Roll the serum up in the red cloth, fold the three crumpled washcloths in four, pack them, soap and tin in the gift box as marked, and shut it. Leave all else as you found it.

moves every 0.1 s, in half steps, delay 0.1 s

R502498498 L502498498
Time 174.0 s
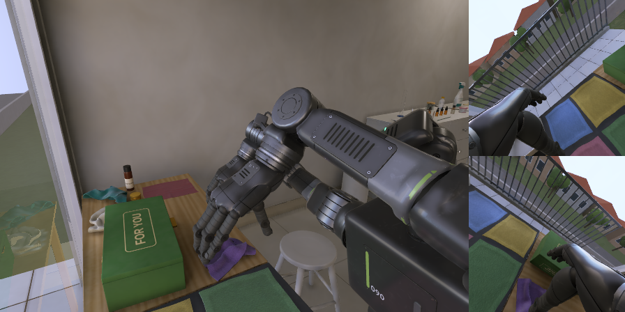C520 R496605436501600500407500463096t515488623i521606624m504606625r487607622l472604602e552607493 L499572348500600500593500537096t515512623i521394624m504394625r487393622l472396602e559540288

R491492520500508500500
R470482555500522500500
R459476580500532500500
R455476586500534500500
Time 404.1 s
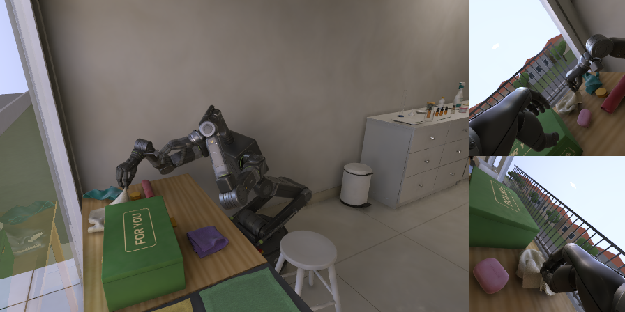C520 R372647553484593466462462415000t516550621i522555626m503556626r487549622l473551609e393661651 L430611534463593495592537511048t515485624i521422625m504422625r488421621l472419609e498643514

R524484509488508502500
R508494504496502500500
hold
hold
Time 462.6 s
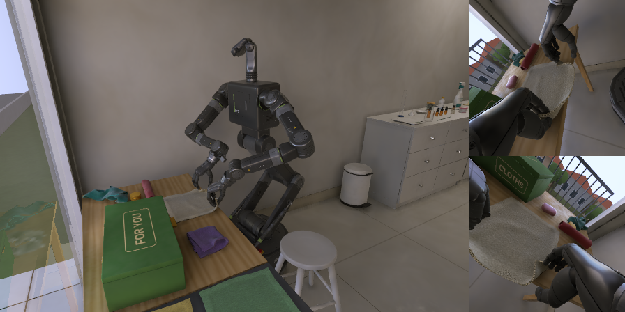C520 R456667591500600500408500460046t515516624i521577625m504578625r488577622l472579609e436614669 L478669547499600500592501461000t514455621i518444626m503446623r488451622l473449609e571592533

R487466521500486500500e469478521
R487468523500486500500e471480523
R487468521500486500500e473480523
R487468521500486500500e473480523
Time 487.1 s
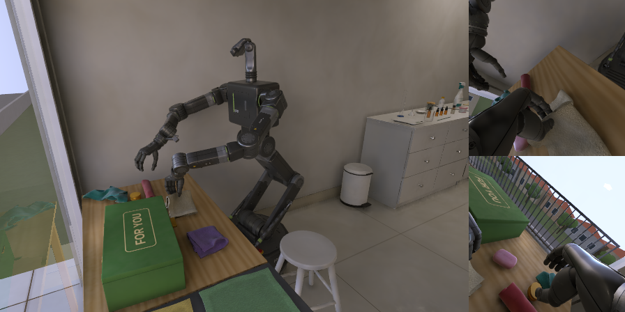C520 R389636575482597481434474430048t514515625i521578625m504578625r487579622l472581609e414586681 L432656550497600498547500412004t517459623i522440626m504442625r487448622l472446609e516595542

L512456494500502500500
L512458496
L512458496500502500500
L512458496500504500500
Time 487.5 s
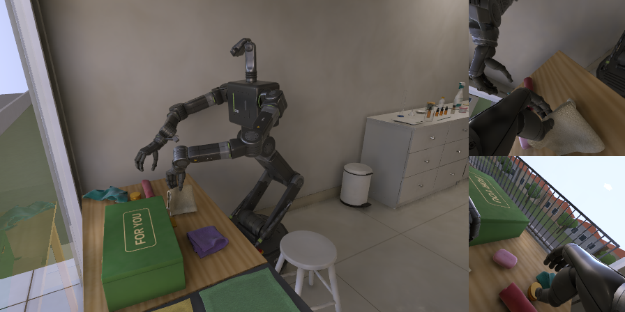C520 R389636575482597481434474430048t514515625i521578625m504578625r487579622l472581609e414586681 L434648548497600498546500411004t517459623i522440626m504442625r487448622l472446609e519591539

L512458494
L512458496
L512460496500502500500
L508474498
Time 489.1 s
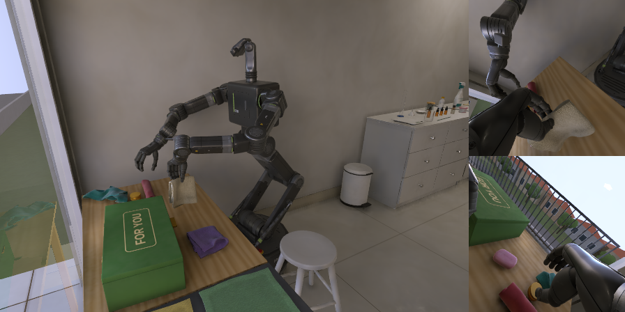C520 R389636575482597481434474430048t514515625i521578625m504578625r487579622l472581609e414586681 L437638547497600498544500410004t517459623i522440626m504442625r487448622l472446609e521588536

hold
hold
hold
hold
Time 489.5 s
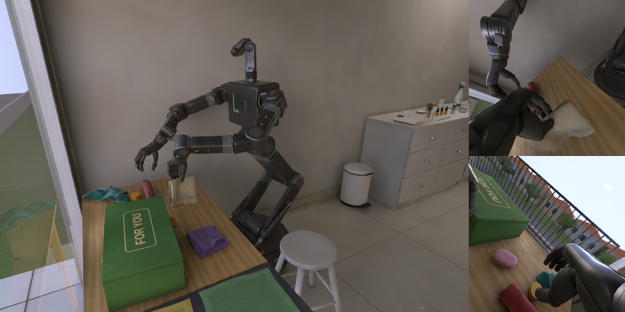C520 R389636575482597481434474430048t514515625i521578625m504578625r487579622l472581609e414586681 L437638547497600498544500410004t517459623i522440626m504442625r487448622l472446609e521588536

hold
hold
hold
hold
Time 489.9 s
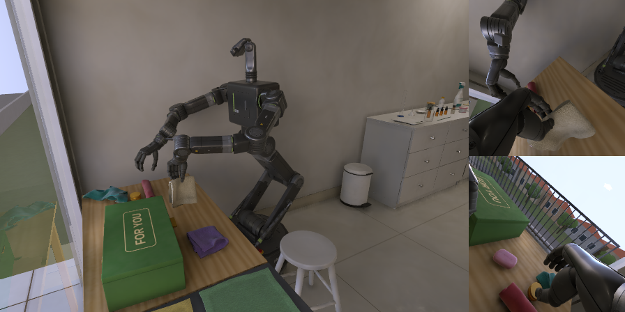C520 R389636575482597481434474430048t514515625i521578625m504578625r487579622l472581609e414586681 L437638547497600498544500410004t517459623i522440626m504442625r487448622l472446609e521588536

hold
hold
hold
L515496477
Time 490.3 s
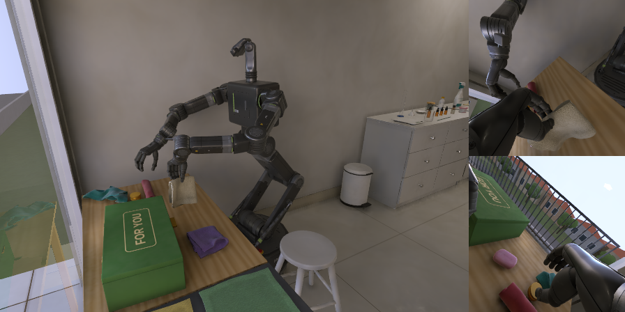C520 R389636575482597481434474430048t514515625i521578625m504578625r487579622l472581609e414586681 L437638547497600498544500410004t517459623i522440626m504442625r487448622l472446609e521588536

L530496455500502500500
L540496442
L538496442500502500500
L536494443500504500500e514486489
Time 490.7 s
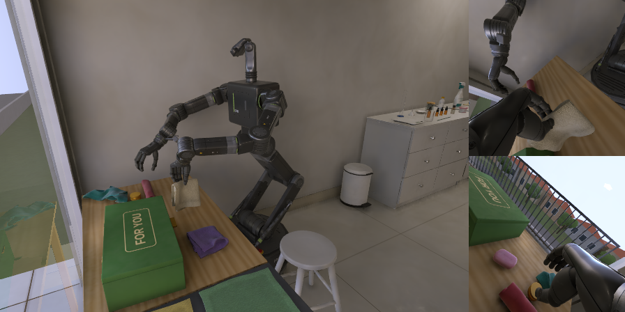C520 R389636575482597481434474430048t514515625i521578625m504578625r487579622l472581609e414586681 L444637535496600498542500409004t517459623i522440626m504442625r487448622l472446609e526587534

L536494443e512484490
L536494445
L536494447500502498500
L528498459
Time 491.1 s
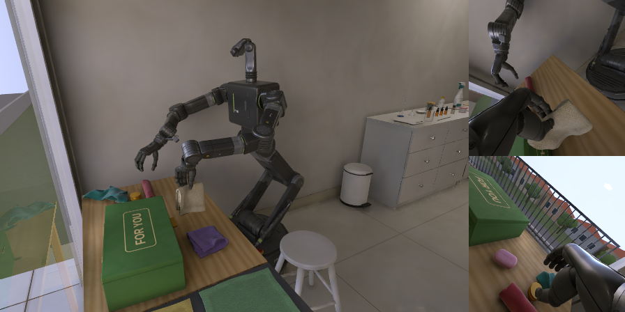C520 R389635575482597481434474430048t514515625i521578625m504578625r487579622l472581609e414586681 L451637523497600499541500409004t517459623i522439626m504442625r487448622l472446609e528584532

L523504471
L519506477
L519506477
L519504479
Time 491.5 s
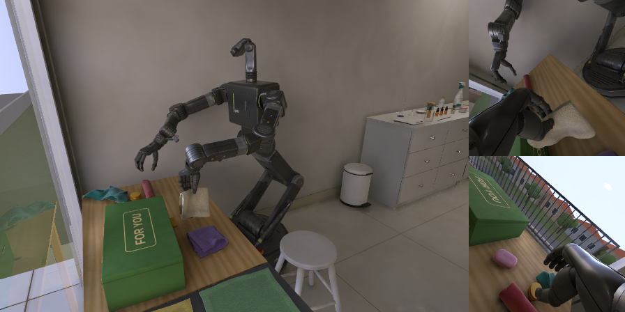C520 R389636575482597481434474430048t514515625i521578625m504578625r487579622l472581609e414586681 L455638517497600499540500409004t517459623i522439626m504442625r487448622l472446609e529584532

L517506481
L512512490
L504518498
L500522502
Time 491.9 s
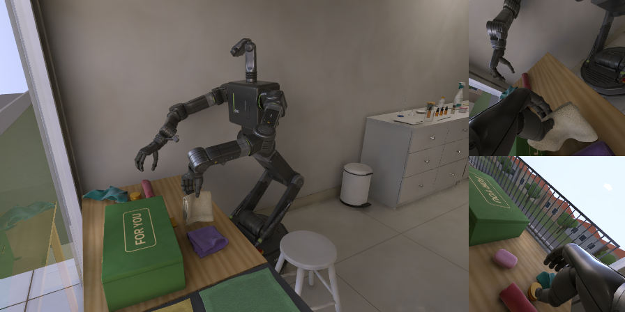C520 R389636575482597481434474430048t514515625i521578625m504578625r487579622l472581609e414586681 L458641514497600499540500409004t517459623i522439626m504442625r487448622l472446609e529585532

L500522504
L498520510
L495516518
L493514520
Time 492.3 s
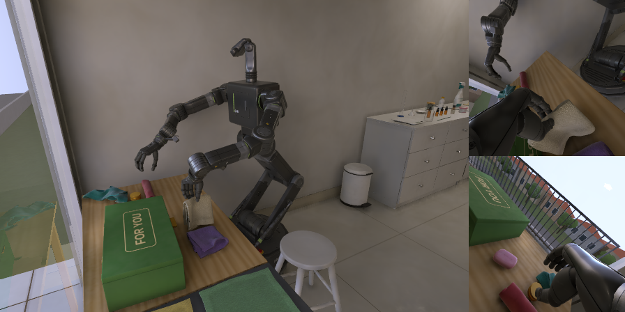C520 R389636575482597481434474430048t514515625i521578625m504578625r487579622l472581609e414586681 L457646515497600499540500409004t517459623i522439626m504442625r487448622l472446609e528587533

L493512520
L493510522
L493508522
L493508522
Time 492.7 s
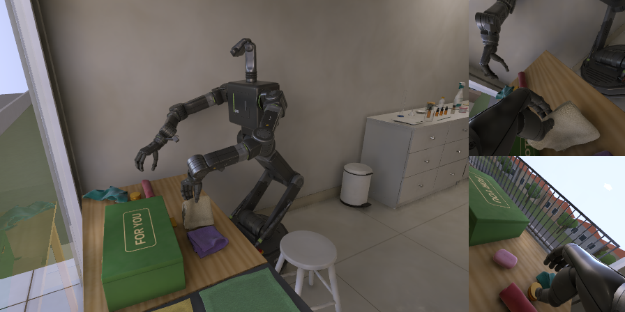C520 R389636575482597481434474430048t514515625i521578625m504578625r487579622l472581609e414586681 L456649519497600499540500409004t517459623i522439626m504442625r487448622l472446609e529589534

L495508520500500502500e502502500
L493508522
L493506522
L493510524
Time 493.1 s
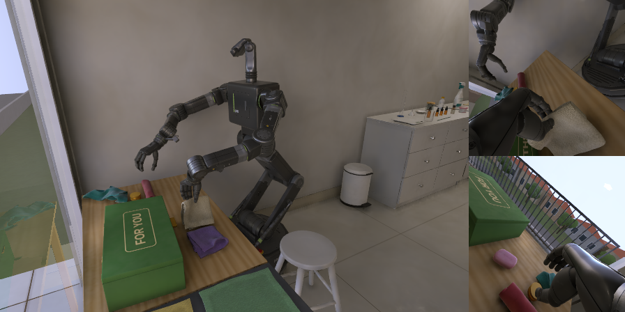C520 R389636575482597481434474430048t514515625i521578625m504578625r487579622l472581609e414586681 L454651523496600499540500409004t517459623i522439626m504442625r487448622l472446609e529590534

L493516524
L491518526
L489516528
L491516526
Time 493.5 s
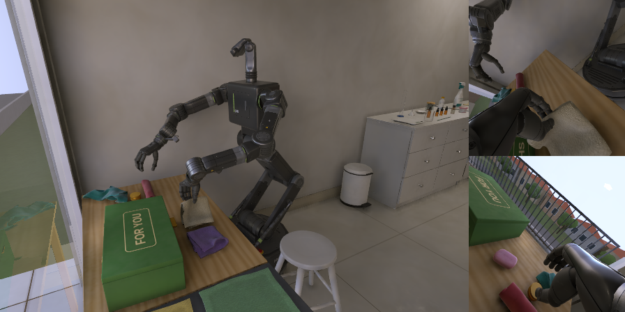C520 R389636575482597481434474430048t514515625i521578625m504578625r487579622l472581609e414586681 L452655528496600499540500409004t517459623i522439626m504442625r487448622l472446609e529592535

L493518526
L491516526
L491516526
L491518526
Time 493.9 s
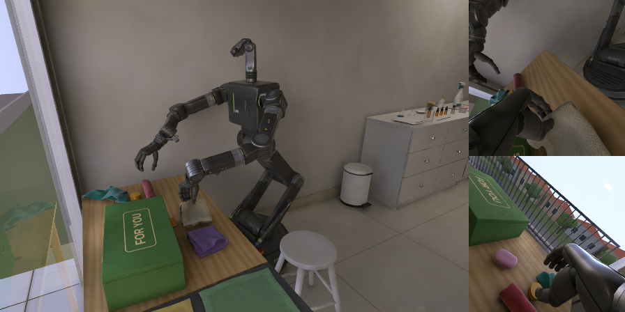C520 R389636575482597481434474430048t514515625i521578625m504578625r487579622l472581609e414586681 L450660534496600499540500409004t517459623i522439626m504442625r487448622l472446609e528595537

L493518524
L493518524
L491518524
L491518526
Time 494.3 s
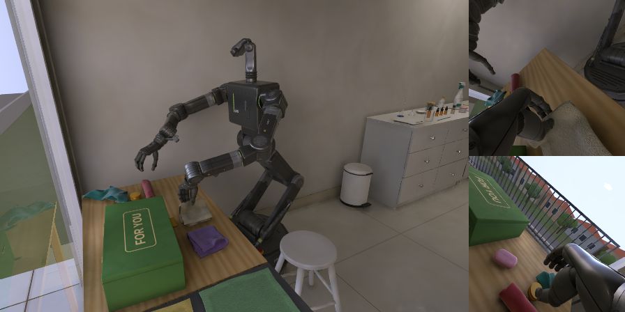C520 R389636575482597481434474430048t514515625i521578625m504578625r487579622l472581609e414586681 L448664539496600499540500409004t517459623i522439626m504442625r487448622l472446609e527598539

L493516522
L497510516
hold
hold
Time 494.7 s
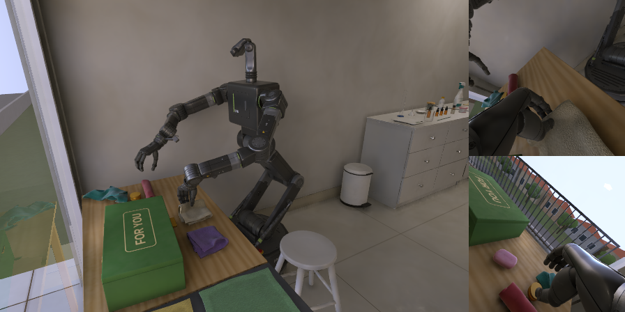C520 R389636575482597481434474430048t514515625i521578625m504578625r487579622l472581609e414586681 L447667542496600499540500409004t517459623i522439626m504442625r487448622l472446609e526599540

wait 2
L498504506
L496510510
L497512514
L496512512m500509496
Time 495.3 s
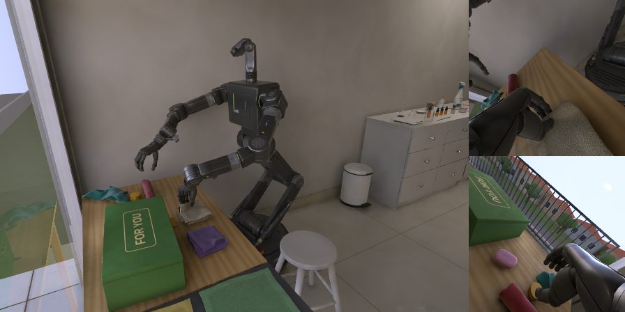C520 R389636575482597481434474430048t514515625i521578625m504578625r487579622l472581609e414586681 L446668543496600499540500409004t517459623i522439626m504442625r487448622l472446609e525600541

hold
hold
hold
hold
Lt502477489i498519493m501508496
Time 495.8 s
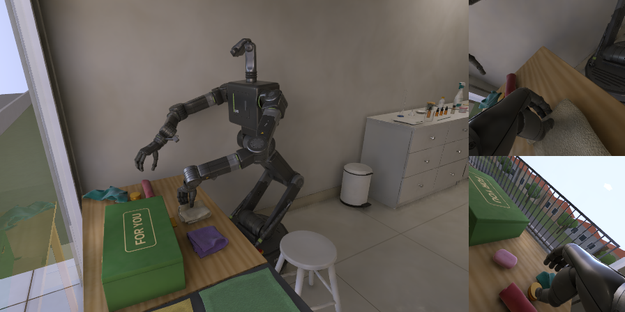C520 R389636575482597481434474430048t514515625i521578625m504578625r487579622l472581609e414586681 L446670544496600499540500409004t517459623i522439626m504442625r487448622l472446609e525601541

L500496504t500489496i499511496m500504498r500496500l500496500
Lt499504501i499502499m500498500r501493499l500493500
L500494504t498507502i500501499r500493499l500493500
L500494504t498514502i500495499m500493500r500490500l500490500
L500494504t498508501i500499500m500497500r500496500l500496500
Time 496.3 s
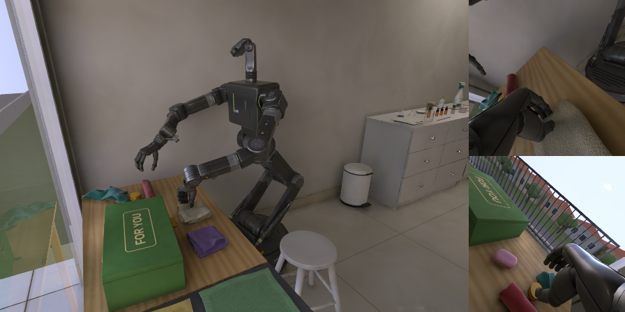C520 R389636575482597481434474430048t514515625i521578625m504578625r487579622l472581609e414586681 L445669545496600499540500409013t515467624i521439625m504439626r487440621l472438609e525601541

L500496504t499511500i500493500m500494500r500493500l500493500
L500494504t500502500i500499500m500499500r500498500l500498500
L500494504t501505500i500494500m500494500r500493500l501493500
L500492504t501506500i500492500m500491500r500491500l500490500
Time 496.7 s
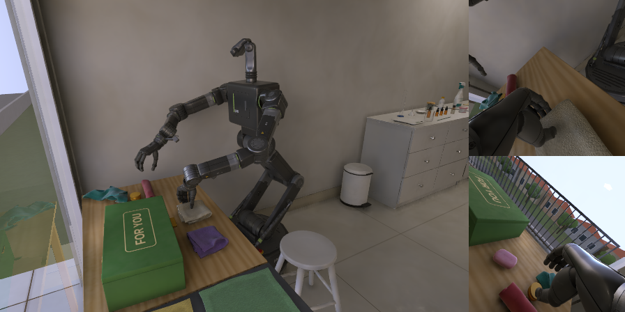C520 R389636575482597481434474430048t514515625i521578625m504578625r487579622l472581609e414586681 L445669545496600499540500409026t515474625i521434626m504434626r487434621l472432609e525601541

L500482504i500492500r500491500
L500472504l500495500e504484488
L500466504
L500464504
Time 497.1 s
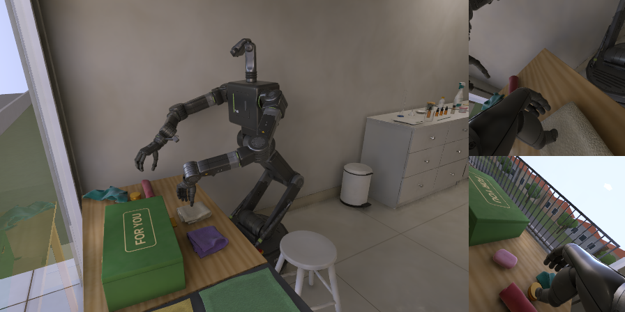C520 R389636575482597481434474430048t514515625i521578625m504578625r487579622l472581609e414586681 L445664545496600499541500409039t515480625i521426626m504425626r487425621l472423609e526598539

L500464504
L500464502500498500500t500501500i500499500l500499500
L498464502502488500500
L496464500504476500500t500502500i500499500m500499500r500499500
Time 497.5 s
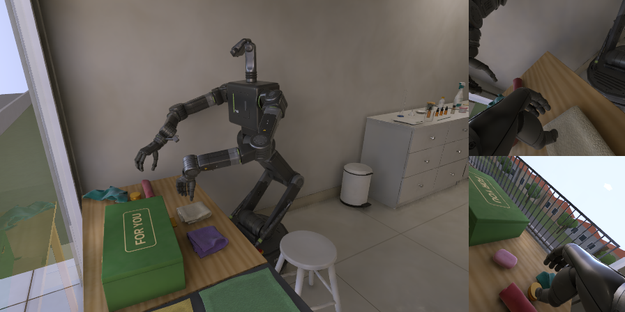C520 R389636575482597481434474430048t514515625i521578625m504578625r487579622l472581609e414586681 L445657546496600499544501410040t515481625i521425626m504425626r487425621l472423610e528596537

L496466498504470502500t500501500
L496466498504468502500t500501500i500499500m500499500r500499500l500499500
L496466498506468502500t500501500r500499500
L494466500506470502500i500499500m500499500r500499500l500498500
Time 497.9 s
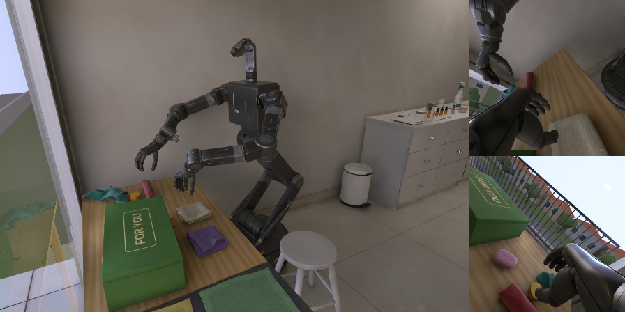C520 R389636575482597481434474430048t514515625i521578625m504578625r487579622l472581609e414586681 L443650545495600502563504423043t515482625i521424626m504424626r487424621l472422610e534594535

L494466500504470502500t500501500i500499500r500499500
L494464498504470502500t500502500i500499500m500499500r500499500
L496464498504470502500i500499500r500499500
L496468500504472502500t500501500e520484489
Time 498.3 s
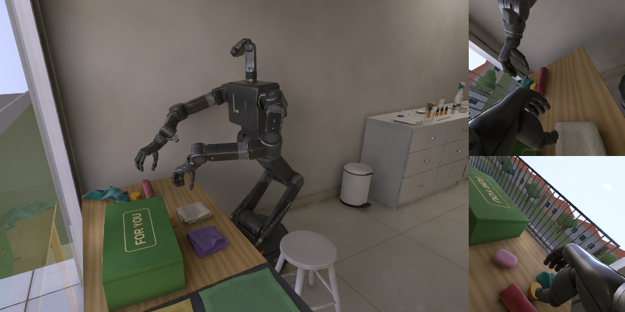C520 R389636575482597481434474430048t514515625i521578625m504578625r487579622l472581609e414586681 L442643545494600504579507439045t515483625i521423626m504423626r487423621l472421610e539593533

L496478502504482502500
hold
L500498502
hold
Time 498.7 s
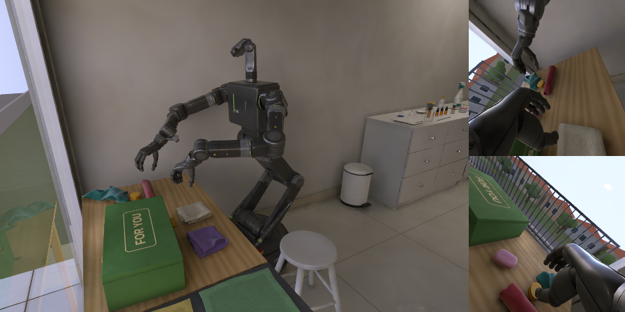C520 R389636575482597481434474430048t514515625i521578625m504578625r487579622l472581609e414586681 L441640544493600505583509445046t515484625i521423626m504423626r487423621l472421610e541591532

R498498502500502502500 L502496502
R488506502498514504500e506504488 L510490496500500504500
R476514501494526508500e511514478 L515482485502500506500
R468516499494532510500 L519480481504500508500
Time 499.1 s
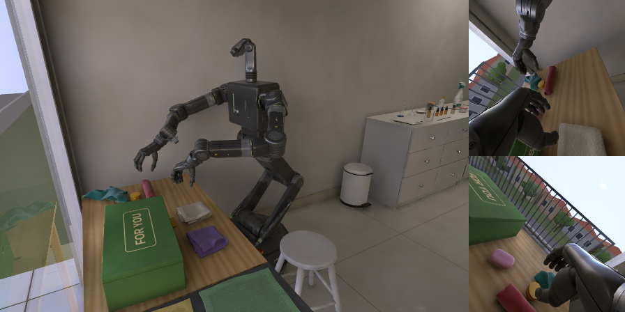C520 R386637575477596481428471437048t514515625i521578625m504578625r487579622l472581609e415587679 L443639543490599506583511445046t515484625i521423626m504423626r487423621l472421610e543590531

R466518499494534510500 L519480481506500508500
R466518499494532510500 L519480483506500508500
R466518499494532510500 L519480483504500508500
R466516499494534510500 L519478483504500508500
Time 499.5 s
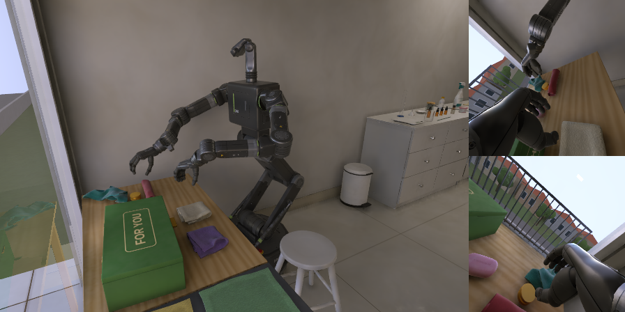C520 R378641574466593485418463457048t514515625i521578625m504578625r487579622l472581609e420592671 L447635539484598510582518446046t515484625i521423626m504423626r487423621l472421610e549590530

R466516499494534510500 L519478483506500508500
R466516499494532510500 L519480483506500508500
R468518499494530510500 L517480485504500508500
R482508501496518506500 L512488492
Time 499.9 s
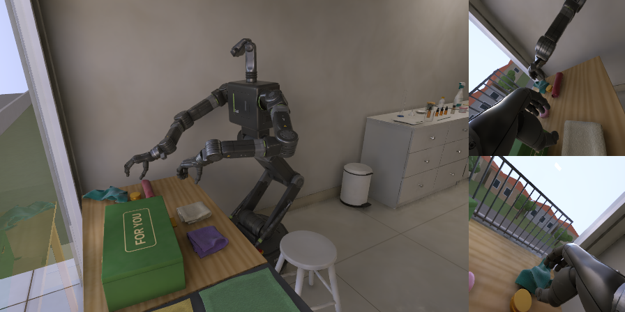C520 R371645574457590490413456479048t514515625i521578625m504578625r487579622l472581609e426596661 L450631535479597514581525447046t515484625i521423626m504423626r487423621l472421610e554590530

R494500502498508504500
hold
R500498504500500500500
hold
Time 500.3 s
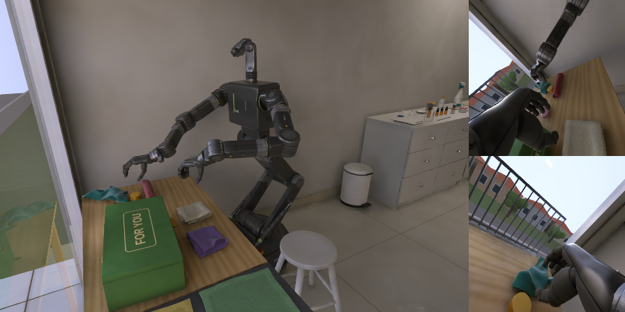C520 R370646574455589491413454482048t514515625i521578625m504578625r487579622l472581609e427596659 L451631534478597514581526447046t515484625i521423626m504423626r487423621l472421610e554589530

hold
L500496502
hold
R500496502e490502500 L500494504e500506496
R500494502e484510503 Le502512494
Re482518507 Le502516492
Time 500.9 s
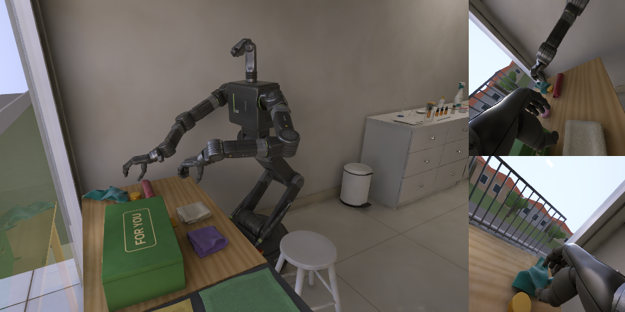C520 R370645574455589491413454482048t514515625i521578625m504578625r487579622l472581609e427596659 L451630534478597514581526447046t515484625i521423626m504423626r487423621l472421610e554590530

Re482520507 Le502518492
Re480524507 Le502522490
Re478526507 Le500526490
Re476528505 L500494502e500528490
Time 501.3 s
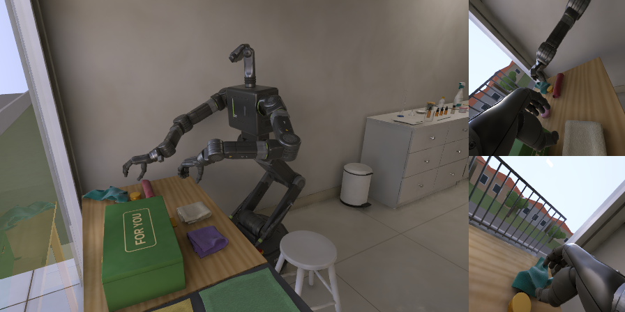C520 R370645574455589491413455482048t514515625i521578625m504578625r487579622l472581609e421602662 L451630535478597514581526447046t515484625i521423626m504423626r487423621l472421610e555595527

R500494502e476530505 Le500528488
Re476532505 Le498530488
Re478530503 Le498530488
Re478528501 Le498530488
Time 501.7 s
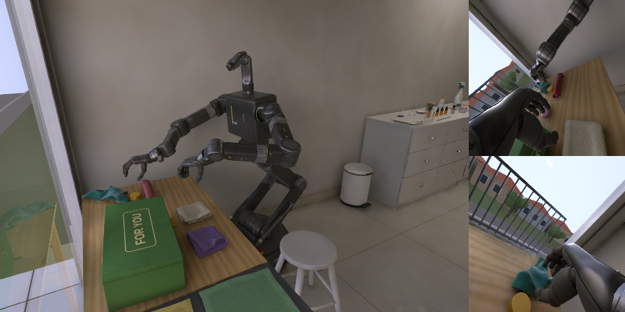C520 R370645574455589491413455482048t514515625i521578625m504578625r487579622l472581609e416608663 L451630535478597514581526447046t515484625i521423626m504423626r487423621l472421610e554601525

Re478530501 Le496530488
Re482528499 L500498504e496528490
R500498502e484524499 Le496524492
Re486520499 Le496522492
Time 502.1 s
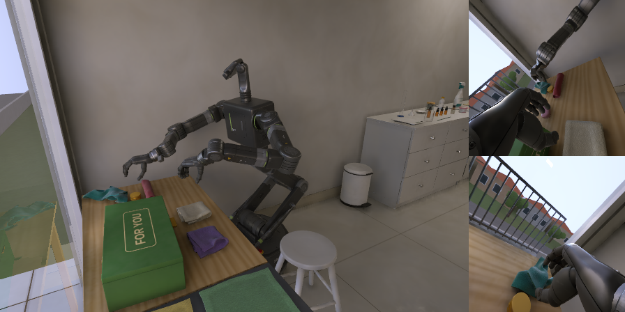C520 R370645574455589491413455482048t514515625i521578625m504578625r487579622l472581609e412614663 L451630535478597514581526447046t515484625i521423626m504423626r487423621l472421610e554607523

Re490518498 L500500502e496518494
R500500502 Le496514496
hold
hold
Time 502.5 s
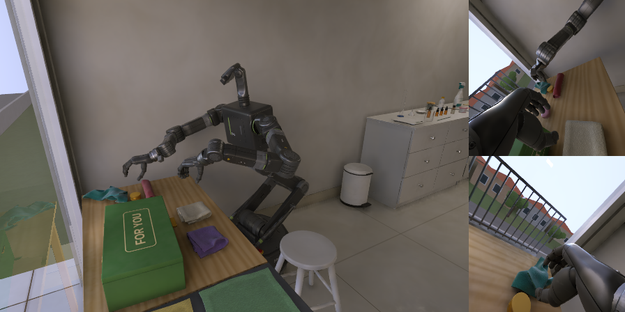C520 R370645574455589491413455482048t514515625i521578625m504578625r487579622l472581609e410617663 L451630534478597514581526447046t515484625i521423626m504423626r487423621l472421610e553610522

hold
hold
hold
hold
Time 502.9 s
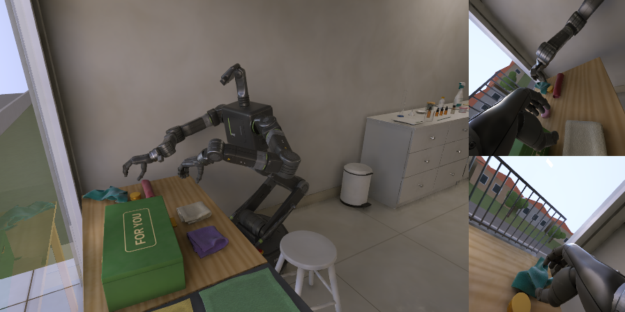C520 R370645574455589491413454482048t514515625i521578625m504578625r487579622l472581609e410617663 L451630534478597514581526447046t515484625i521423626m504423626r487423621l472421610e553610522

R484514501500506504500t501501500i500499500m500498500r500499500l500498500
R468526499498512508500t501503500i500497500m500497500r500497500
R460534498498514510500t501506499i500498500m500499500l500497500
R460532496498514510500t501510499i500497500m500499500r500496500l500497500
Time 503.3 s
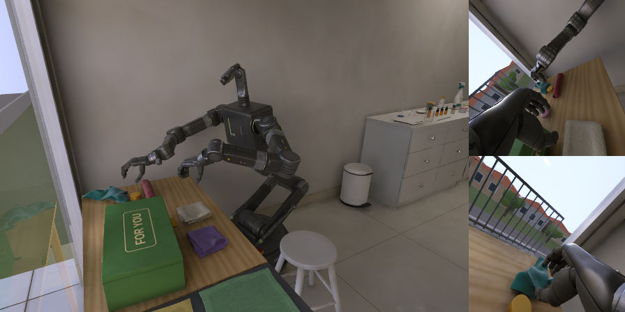C520 R365649573452587493414451487045t515517625i521577625m504576625r487577622l472579609e412619659 L451631534478597514581526447046t515484625i521423626m504423626r487423621l472421610e553610522

R460534498498514510500t500501500i500500501
R462532498498514510500t500504500i500497500m500497500r500497500l500497500
R462532496498512508500t499498500i500498500m500498500
R464532495498512508500t500503500i500497500m500499500
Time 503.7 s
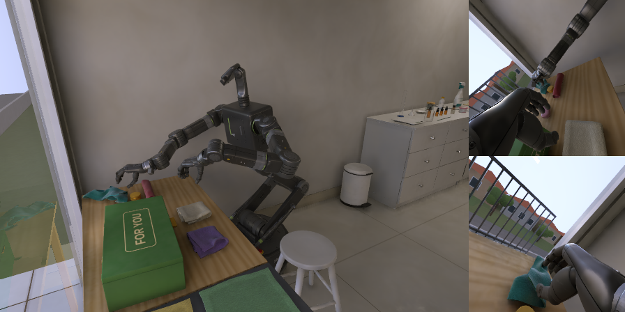C520 R356656572445584498416445496037t516522624i521575626m504575625r487574622l472576609e418621652 L451631534478597514581526447046t515484625i521423626m504423626r487423621l472421610e553610522

R474530501t500509498i500495499m500498499
R486526503t500501500i500499500m500499500
R490524504t500497500m500498500
R492524502500500502500
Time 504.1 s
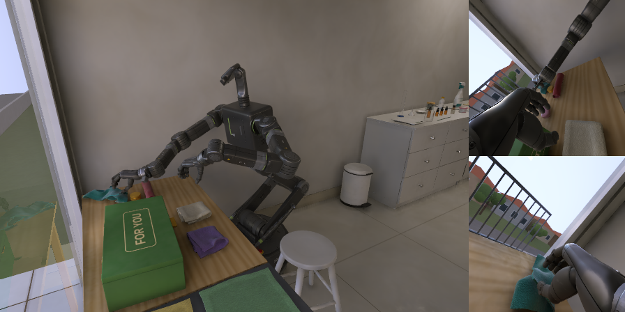C520 R351663572443582500418443500030t515527623i521571625m504573625r487573622l472575609e422623647 L451631534478597514581526447046t515484625i521423626m504423626r487423621l472421610e553610522

R492524502
R492522500
R490514502
R490506502
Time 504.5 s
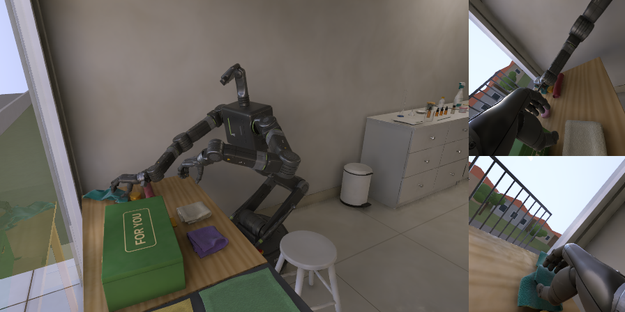C520 R349668572442582500418442500035t515522624i521572625m504572625r487573622l472575609e425624644 L451631534478597514581526447046t515484625i521423626m504423626r487423621l472421610e553610522

R488502504t500499501
R488500504
R492500502t499498501
hold
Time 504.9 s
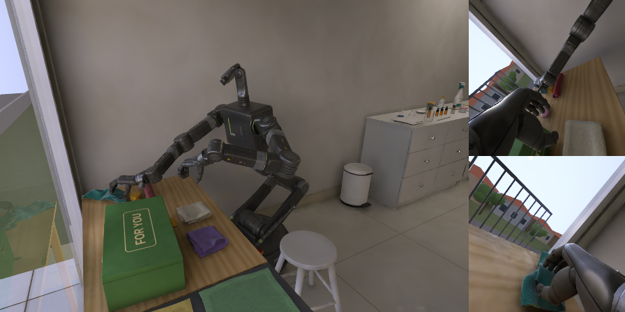C520 R346669572442582500418442500035t515523624i521572625m504572625r487573622l472575609e426623642 L451631534478597514581526447046t515484625i521423626m504423626r487423621l472421610e553610522

R500498504
Rt500497500
hold
hold
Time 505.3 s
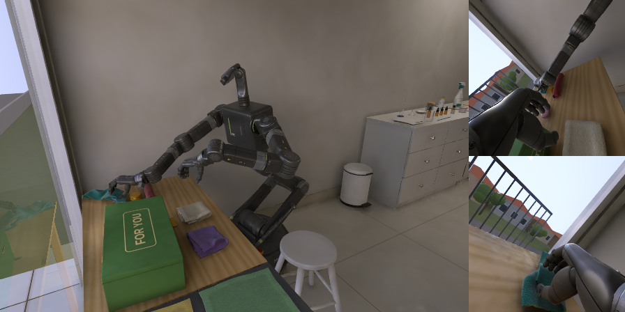C520 R346669571442582500418442500035t515522624i521572625m504572625r487573622l472575609e426623642 L451631534478597514581526447046t515484625i521423626m504423626r487423621l472421610e553610522

R498500504t500497500
R494502504
R492500502
R492500502
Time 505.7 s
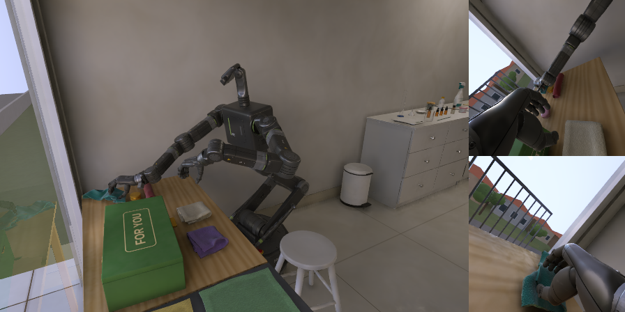C520 R345669572442582500418442500036t515522624i521572625m504572625r487573622l472575609e427622640 L451631534478597514581526447046t515484625i521423626m504423626r487423621l472421610e553610522

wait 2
Rt501497501
Rt501499500i500499500r500496500l501496500
R500502504t501507499i500496499m500498500r500494500l501494500
Rt501514497i500492498m500496499l500494500
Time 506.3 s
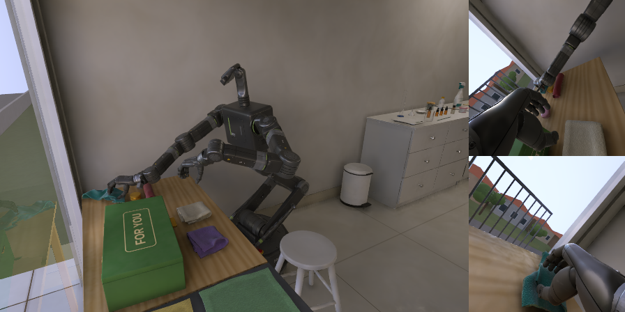C520 R344669571442582500418442500035t515522624i521572625m504572625r487571622l472573609e428622639 L451631534478597514581526447046t515484625i521423626m504423626r487423621l472421610e553610522

Rt501516497i500491498m500495499
Rt501511498r500497500l500497500
Ri500495500m500496500r500497500l500497500
Rt500502500r500496500l500496500
